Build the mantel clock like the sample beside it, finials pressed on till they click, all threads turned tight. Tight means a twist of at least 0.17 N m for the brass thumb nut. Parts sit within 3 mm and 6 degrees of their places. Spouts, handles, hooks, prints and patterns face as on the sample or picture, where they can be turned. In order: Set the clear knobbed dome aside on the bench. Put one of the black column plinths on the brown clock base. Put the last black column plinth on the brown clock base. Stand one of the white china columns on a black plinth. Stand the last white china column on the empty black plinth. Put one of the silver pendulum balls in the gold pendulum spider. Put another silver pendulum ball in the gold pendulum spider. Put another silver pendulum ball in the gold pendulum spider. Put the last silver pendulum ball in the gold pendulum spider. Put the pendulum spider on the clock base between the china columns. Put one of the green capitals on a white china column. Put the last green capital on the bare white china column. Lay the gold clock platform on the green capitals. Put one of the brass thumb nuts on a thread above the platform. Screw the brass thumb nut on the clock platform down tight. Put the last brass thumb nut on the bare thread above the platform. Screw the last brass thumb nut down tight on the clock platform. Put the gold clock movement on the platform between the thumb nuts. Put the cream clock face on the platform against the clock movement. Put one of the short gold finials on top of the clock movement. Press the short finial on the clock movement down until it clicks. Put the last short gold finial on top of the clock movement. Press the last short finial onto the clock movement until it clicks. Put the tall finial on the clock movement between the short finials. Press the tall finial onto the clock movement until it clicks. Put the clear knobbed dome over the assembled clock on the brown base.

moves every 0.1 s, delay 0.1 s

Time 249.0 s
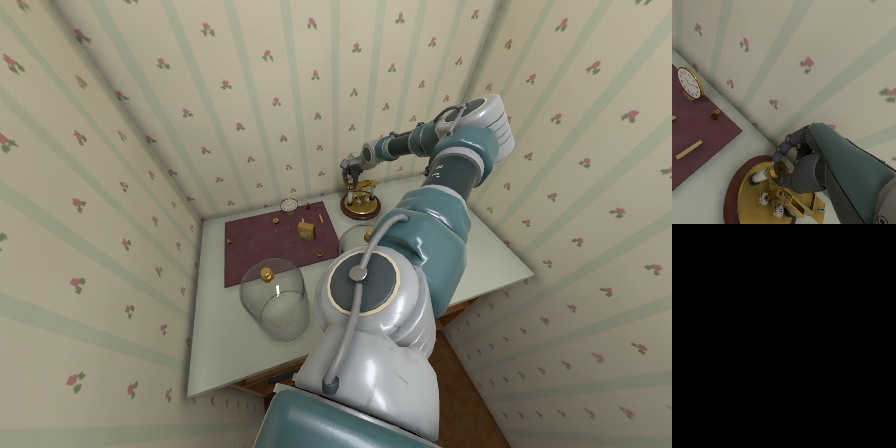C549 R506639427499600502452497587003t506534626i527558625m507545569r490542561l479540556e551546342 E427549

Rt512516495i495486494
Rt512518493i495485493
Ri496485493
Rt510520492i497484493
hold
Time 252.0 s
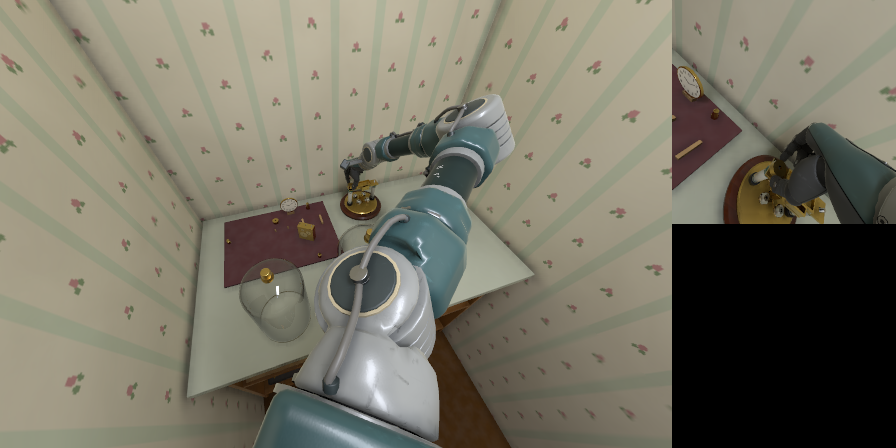C549 R506639426499600502452497587014t516527624i515567625m507545569r490542561l479540556e551546341 E427549

Rt485507500i513494500
Rt488509500i510492500
Rt497510500i503491499
Rt507514498i496487496
Rt513518497i492484494
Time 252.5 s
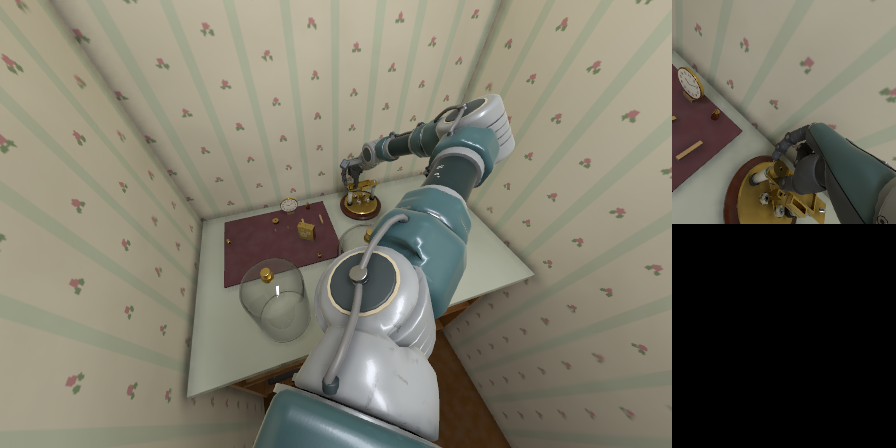C549 R506639426499600502452497587005t501533625i529560625m507545569r490542561l479540556e551546341 E427549

Rt516513498i493487495
hold
Rt513513497i494487495
Rt513515496i494486494
Rt513516494
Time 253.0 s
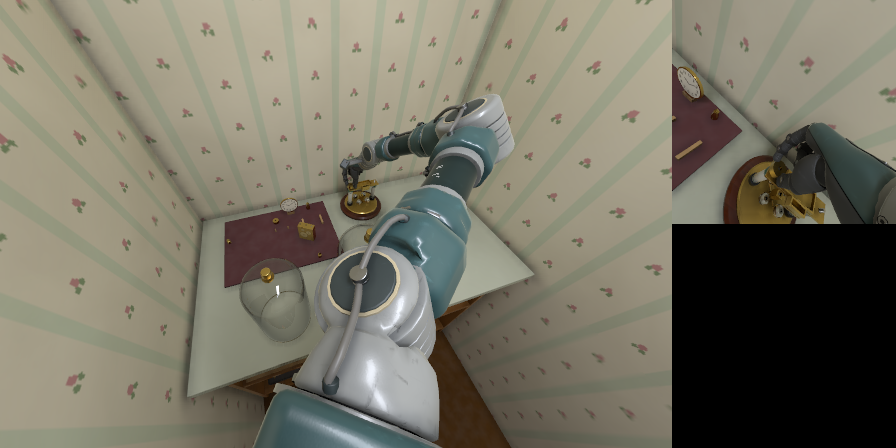C549 R506639427499600502452497587004t506533626i526559625m507545569r490542561l479540556e551546341 E427549

Rt513518493i495485493
Rt513519493i495484493
hold
Rt510521493i499483494
Rt503501499i499501500
